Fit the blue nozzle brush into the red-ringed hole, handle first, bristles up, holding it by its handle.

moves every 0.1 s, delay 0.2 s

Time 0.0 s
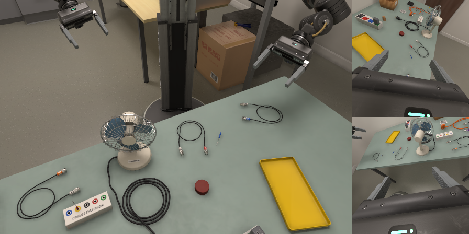C546 R428603449557554439423511437110e351518507 L577611406433553447436497577110e640579502

hold
B502500497
B508500490
B515500479
R499501498 L499501497 B523499468
B530499458
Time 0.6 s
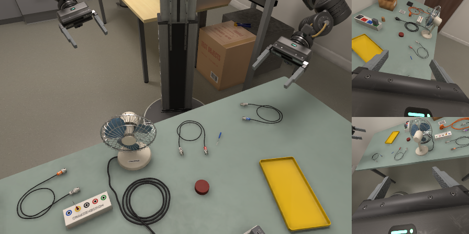C546 R426603449555554437421511440110e350518508 L574611401432552449439497579110e639579494

L498501497 B537498451
B543498443
B547497437
R499500500 B551497431
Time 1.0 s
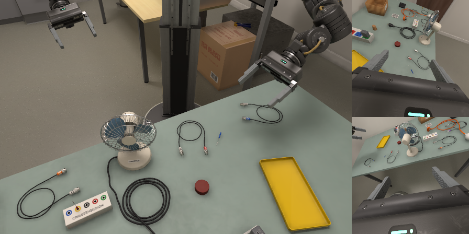C546 R413603446545554429413511452110e347518517 L552611377425552460451497587110e631579459

L498500499 B555496427
L498500500 B557496423
B557496422
B558496422
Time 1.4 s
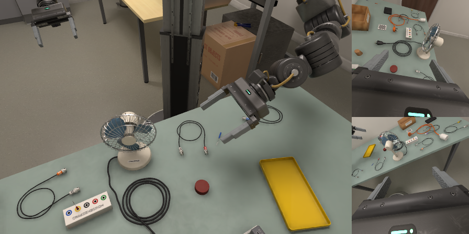C546 R394603446528554421404511473110e346517530 L514611347418553478472496596110e609579410

B557496424
B555496427
B552496430
B548497436
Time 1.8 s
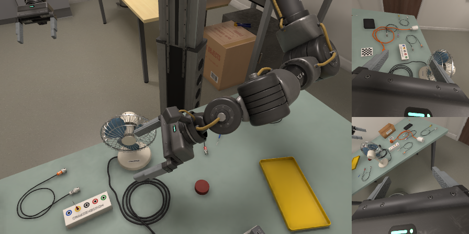C546 R374603450509554417401511496110e347517543 L467612326415553498495496600110e575579365

B542497445
B536498452
B529498461
R502499501 L503499501 B523499470
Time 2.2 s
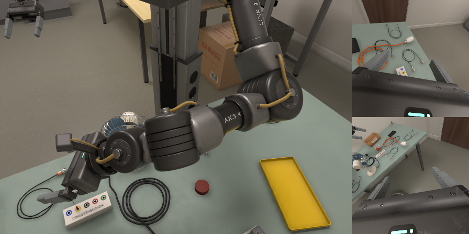C546 R359604457494554416402511514110e350518553 L429612318416553513513496599110e542579337

B516499480
L503499500 B508499490
R501500499
R502499500
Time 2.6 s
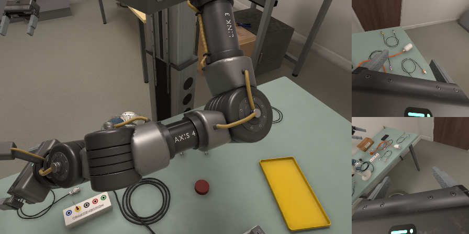C546 R354604459489554417403511520110e351518556 L415612316417553519520496598110e529579328

hold
hold
hold
hold
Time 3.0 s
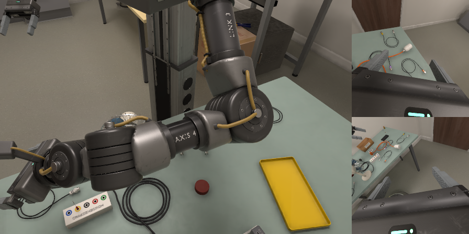C546 R355603459489554417403511520110e351518556 L416611316417553519520497598110e530579328

hold
hold
L509501497502499497460 B500500500
L518503494505497494460
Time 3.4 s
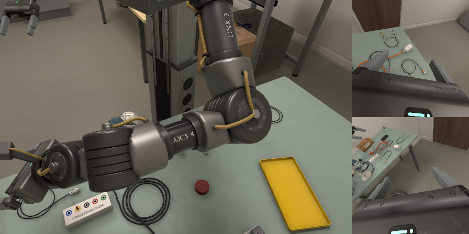C546 R355603459488554417403511521110e351518556 L416611316417553519520497598110e529579328

L528504490508495491460
L537506488510494488460
L548506487512493485500
L556507487514491482500
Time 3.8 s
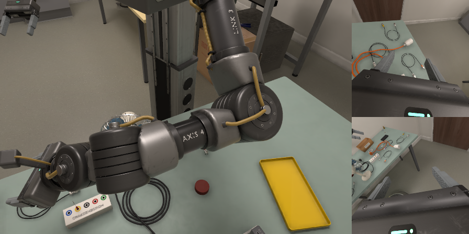C546 R355603459488554417403511521110e351518556 L426613313423560519513485598070e535574326

L562506490514489481500
L564505493514488480500
L565504498513488480500e532467496
L565503502511487481500e534463498
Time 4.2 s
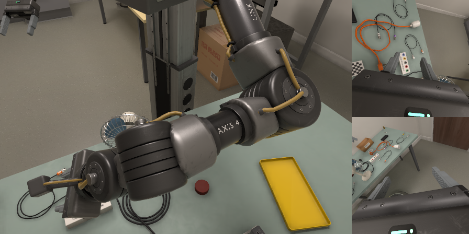C546 R355603459489554417403511521110e351518556 L450615308437575522492466594054e546563323

L565503507510487481500
L565503511509487481500
L564502516508487482500
L563503520507487482500
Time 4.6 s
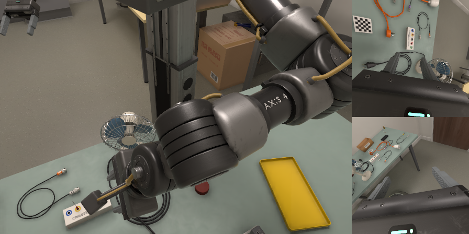C546 R355603459488554417403511521110e351518556 L476617310454586523465459584054e560549323

L561503525506487483500
L558504528505487484500
L555506533505488485500
L553508536504488485500
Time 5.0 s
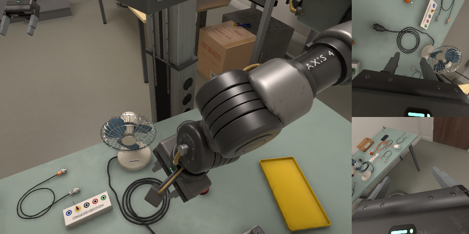C546 R355603459488554417403511521110e351518556 L501618319471593523441464572054e571527325

L549509540503488486500
L546511543502489487500
L542515546501490488500
L538518548501490489500
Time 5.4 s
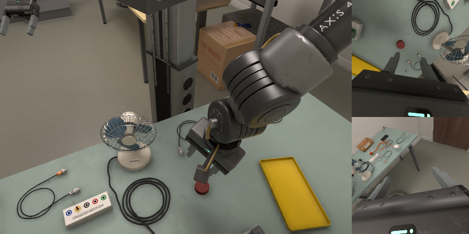C546 R355603459488554417403511521110e351518556 L521622335487596524424475559054e569506323

L533521550501491490500
L528524551500492491500
L523527552500493491500
L519529552500494492500
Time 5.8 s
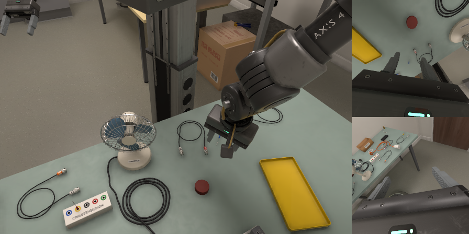C546 R355603459488554417403511521110e351518556 L535630355497597523414486549054e571512324

L514532552500494493500
L510533550499495494500
L506530544499496495500
L503526536499497496500
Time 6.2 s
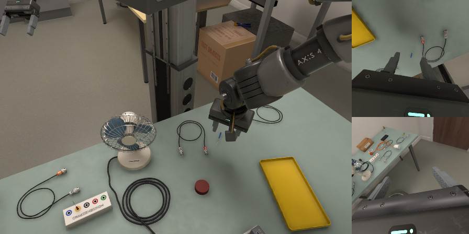C546 R355603459488554417403511521110e351518556 L542643375505597523409495541054e577532332

L501521528500498497500
L500517522500498498500
L500510513
L501505507
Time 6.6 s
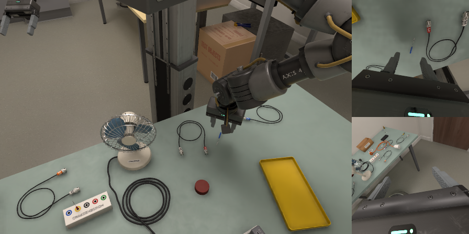C546 R355603459488554417403511521110e351518556 L542652388509597522407499538054e580546340

hold
hold
hold
hold
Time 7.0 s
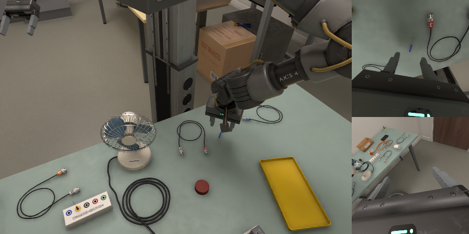C546 R355603459488554417403511521110e351518556 L543653389509597522407500538054e581548342

hold
L500505501503500499463
L500510501506500497500
L501514501510500496500
L501516502512500495500
L501518502512499495500
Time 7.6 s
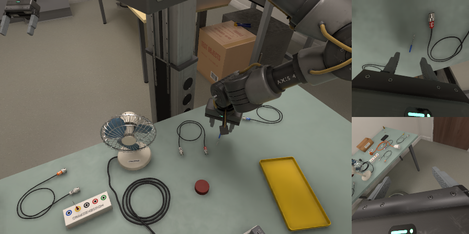C546 R355603459488554417403511521110e351518556 L543656390511596528407500538045e579552342

L500519502509499496500
L500518501506500498500
L501515500
L501510499
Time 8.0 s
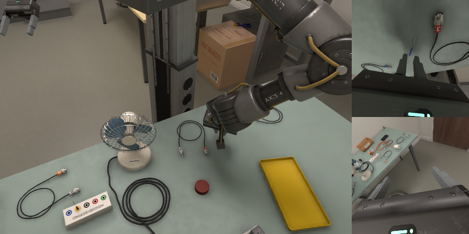C546 R355603459488554417403511521110e351518556 L543663390516590541407500537017e575560343

L500506500
hold
hold
L500501500500500499496
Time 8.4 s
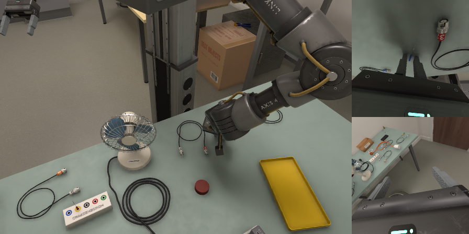C546 R355603459488554417403511521110e351518556 L543667390517589542407500537017e574562344

L500501500500500499482
hold
hold
hold
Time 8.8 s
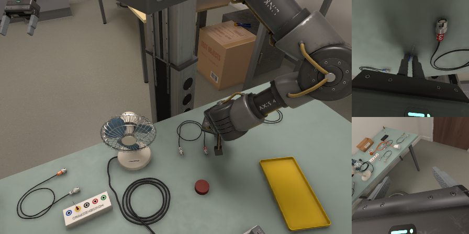C546 R355603459488554417403511521110e351518556 L543667390517589542407501537004e573563344

L501500500
L501496500
L501490500
L500481500
L499475500
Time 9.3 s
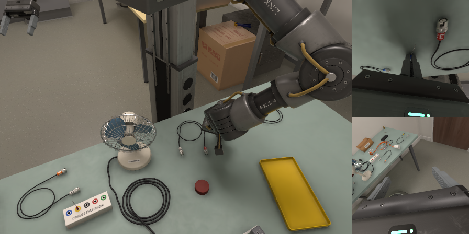C546 R355603459488554417403511521110e351518556 L543665390518589542407501537003e574562343

L500470500
L500469500
L500473500
L500480500
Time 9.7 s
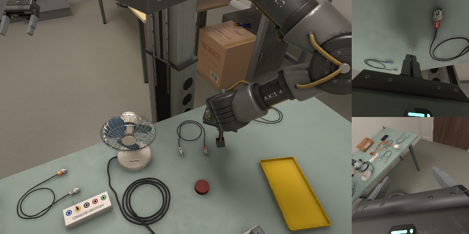C546 R355603459488554417403511521110e351518556 L543654390518589542407501537003e575554339

L500489501
hold
hold
hold
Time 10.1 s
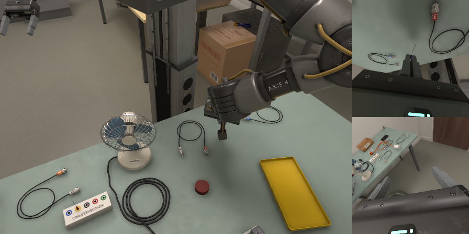C546 R355603459488554417403511521110e351518556 L543648391518589542407501537003e576550337

L498500496500502504500
L494501491501504508500
L491501486501506513500
L488501482501508516500
L484501476500511520500
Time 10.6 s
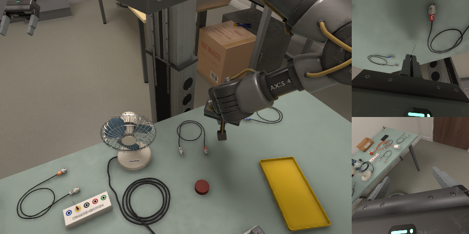C546 R355603459488554417403511521110e351518556 L542649388513590542409494541003e576547336

L479501471500513523500
L475501468499514525500
L472501465497514526500
L470501464495514526500
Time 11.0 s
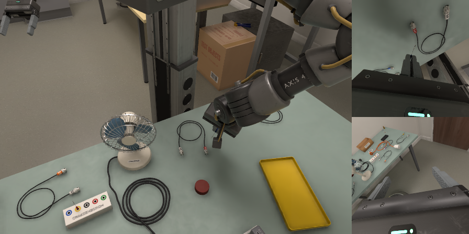C546 R355603459488554417403511521110e351518556 L534649378494590543422469554003e577539333

L467501463494514526500
L464501462493514526500
L462500462491514525500
L460500461490513525500
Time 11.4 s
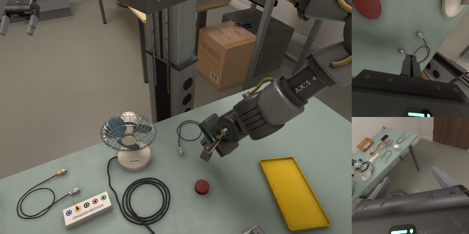C546 R355603459488554417403511521110e351518556 L521650364470586541450449570003e576537332

L457500460489512525500
L454500460488511525500
L453500461486511524500
L451500462484510523500
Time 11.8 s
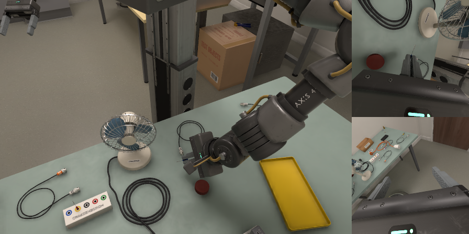C546 R355603459488554417403511521110e351518556 L505650348448577537483448583003e574544333

L449500462483509523500
L447500464483508523500
L448500467483507522500
L453500474484505519500
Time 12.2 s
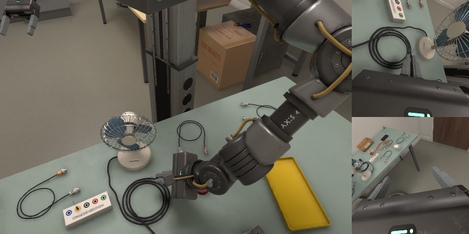C546 R355603459488554417403511521110e351518556 L484650333429564531510466593003e567557333

L460500480485504515500
L468500487488503512500
L477500491491502509500
L486500495494501506500
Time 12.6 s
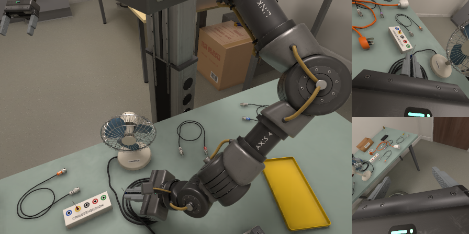C546 R355603459488554417403511521110e351518556 L466650323417550525523491597003e559568334

L492500497497500503500
hold
hold
hold
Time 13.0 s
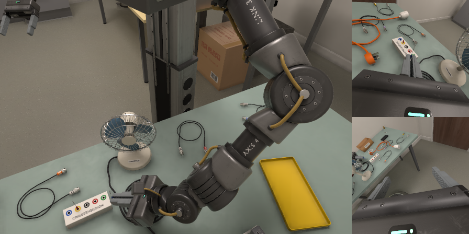C546 R355603459488554417403511521110e351518556 L460650321414545523525500597003e556571334

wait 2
L496500501
L490501503
L485502505
L482502505
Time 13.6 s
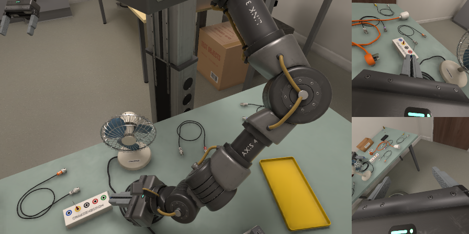C546 R355603459488554417403511521110e351518556 L458650322414545523525499597003e555571334

L478502506499500500500e489512503
L476503507
L479506506
L483508505
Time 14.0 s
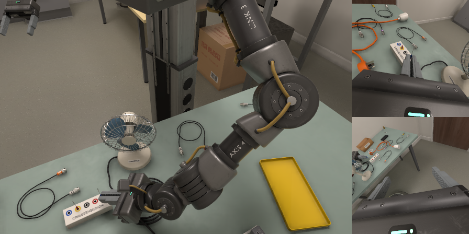C546 R355603459488554417403511521110e351518556 L450651324414545522525500597003e551576335

L490511503
L496511501
L499509500
L500505500
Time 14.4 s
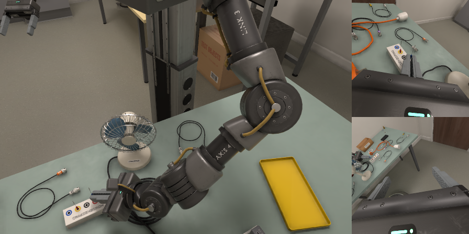C546 R355603459488554417403511521110e351518556 L445655326414545522525500597003e546580336

hold
hold
L500500500
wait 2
L500501500
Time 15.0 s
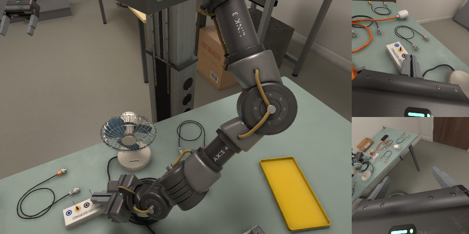C546 R355603459488554417403511521110e351518556 L445656326414545522525500597003e546580336

L500502500
L500503500
L500503500
L500504500
L500504500
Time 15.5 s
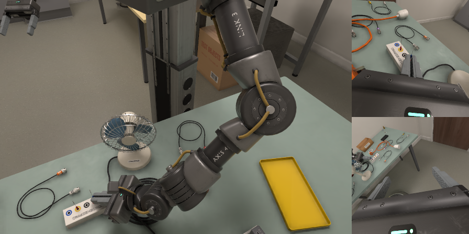C546 R355603459488554417403511521110e351518556 L445657326414545522525500597003e545581337

L500504500
L500504500
L500503500
L500502500
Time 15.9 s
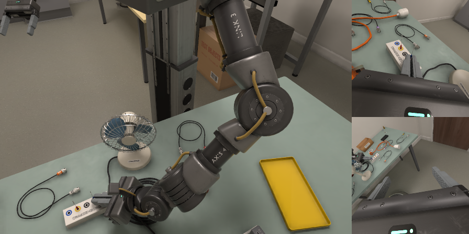C546 R355603459488554417403511521110e351518556 L445659326414545522525500597003e544582337

hold
L500501500
hold
hold
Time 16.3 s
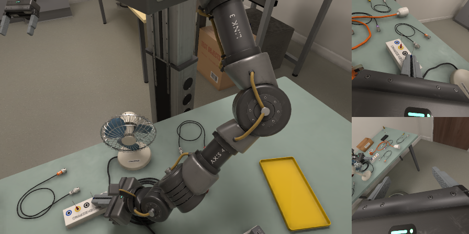C546 R355603459488554417403511521110e351518556 L445660326414545522525500597003e543582337

hold
L500500500500500500510
hold
hold
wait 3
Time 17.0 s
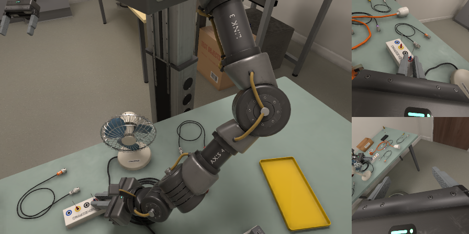C546 R355603459488554417403511521110e351518556 L445660326414545522525500597013e543582337

L502498500
L506495499
L512489497
L518483496
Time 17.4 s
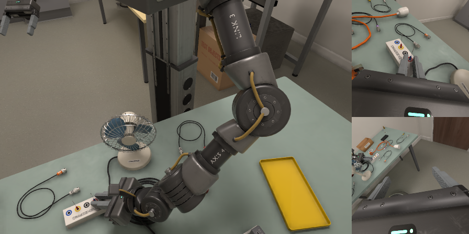C546 R355603459488554417403511521110e351518556 L446659326414545522525500597013e545581337

L522476495
L526468494
L526464493500500500540
L523467494500500500540
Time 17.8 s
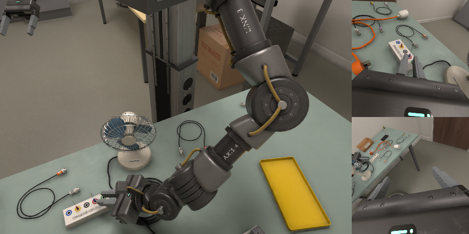C546 R355603459488554417403511521110e351518556 L453651324414546522525500597013e554573335

L518474496500500500540
L513481497500501501540
L508488498500501501527
hold
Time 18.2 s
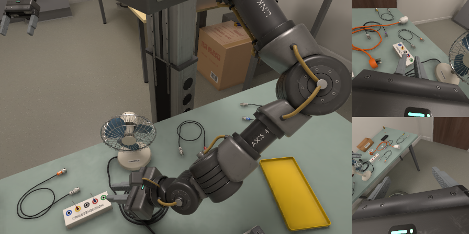C546 R355603459488554417403511521110e351518556 L462639321414546522525500597035e563562333

L501499500
hold
L500500500
hold
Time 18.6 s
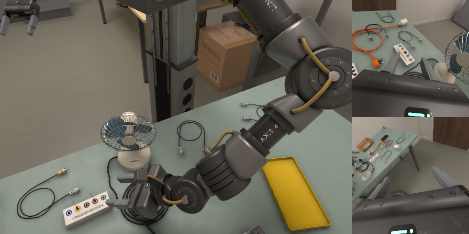C546 R355603459488554417403511521110e351518556 L463637321414545522525501597054e564561333

hold
hold
hold
hold
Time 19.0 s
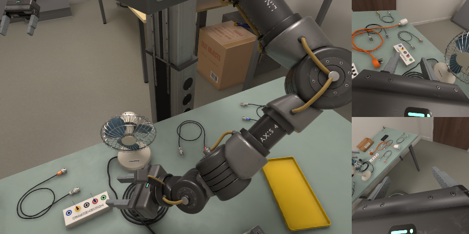C546 R355603459488554417403511521110e351518556 L463637321414545522525501597054e564561333

hold
hold
hold
hold
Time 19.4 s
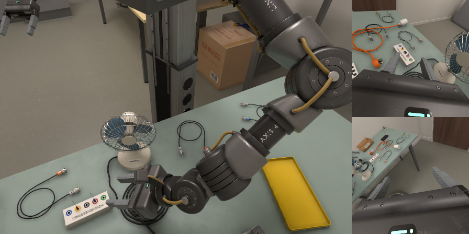C546 R355603459488554417403511521110e351518556 L463637321414545522525501597054e564561333

hold
hold
hold
hold
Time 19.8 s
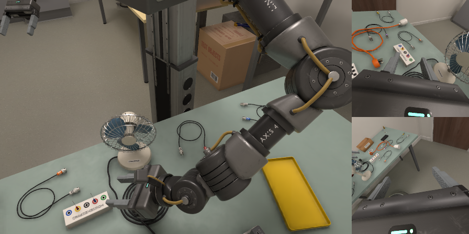C546 R355603459488554417403511521110e351518556 L463637321414545522525501597054e564561333

done
